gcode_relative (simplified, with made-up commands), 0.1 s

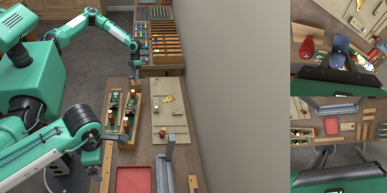R 376 -438 523, 0 0 -100, 0 -100 0, 110. L 536 285 187, -8 -44 -89, 26 -88 41, 49. Base. Camera 497 -705 1116, 7 65 -76, 99 -12 -1

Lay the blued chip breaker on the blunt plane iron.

T2 G91 G1 X-20.0 Y-5.6 Z0.6 A-1.2 B5.4 C8.5 S41.3
